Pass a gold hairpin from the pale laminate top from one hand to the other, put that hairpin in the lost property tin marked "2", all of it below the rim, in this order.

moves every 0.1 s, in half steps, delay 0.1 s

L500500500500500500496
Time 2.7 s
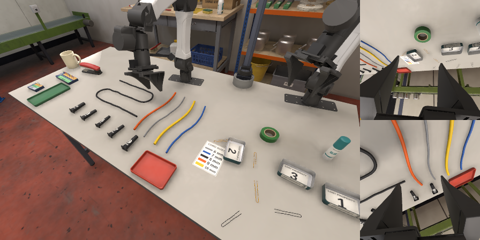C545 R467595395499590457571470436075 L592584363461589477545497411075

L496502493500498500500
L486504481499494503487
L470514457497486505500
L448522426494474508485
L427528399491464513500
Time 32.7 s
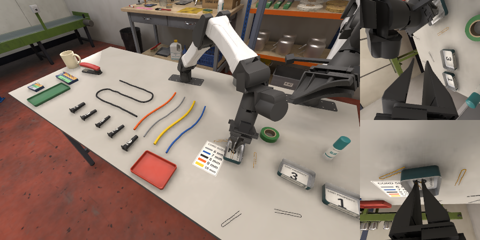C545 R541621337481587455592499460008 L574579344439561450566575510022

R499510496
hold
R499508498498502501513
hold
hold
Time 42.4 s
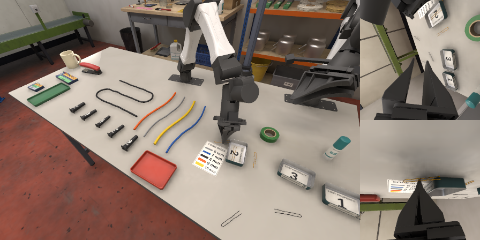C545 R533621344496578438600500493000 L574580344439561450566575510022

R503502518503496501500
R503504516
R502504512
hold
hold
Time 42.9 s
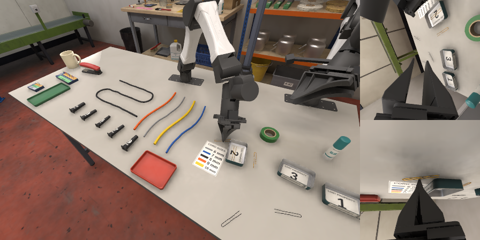C545 R534621346496578438600501494000 L574580344439561450566575510022

hold
R500494506
R500486506
R499470504
R502454506503498501516
R505430522
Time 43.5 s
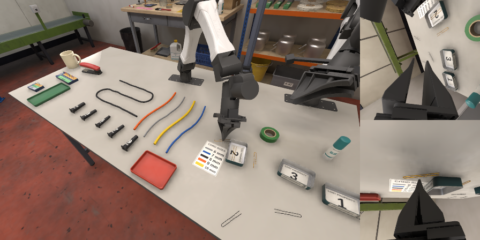C545 R533619346496578438600501494000 L574580344439561450566575510022

R504414547503498501529
R503406572
R499408586507500502507
R494428581
R490452570
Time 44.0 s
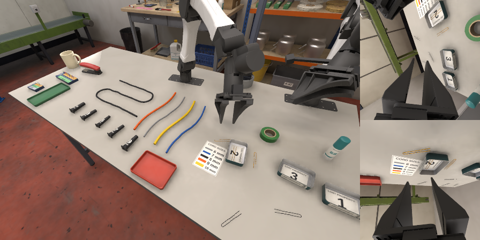C545 R536601353499576435600499497041 L574580344439561450566575510022

R488478550
R489494533
R491500519
hold
hold
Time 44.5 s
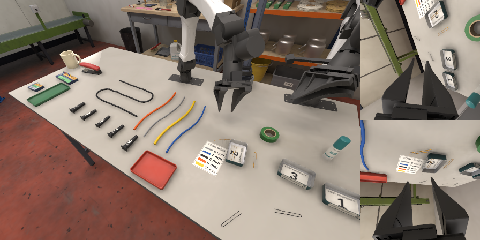C545 R535597360498579438600500497041 L574580344439561450566575510022

hold
hold
hold
hold
hold
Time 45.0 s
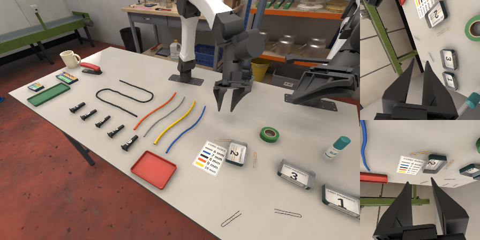C545 R535597360497579439600500496041 L574580344439561450566575510022

hold
hold
hold
hold
hold
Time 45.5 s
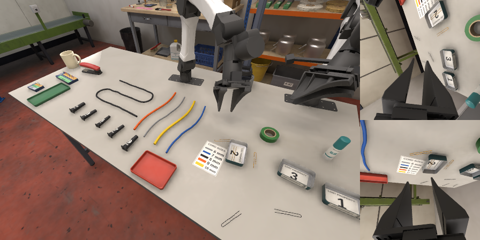C545 R535597360497579439600500496041 L574580344439561450566575510022

done
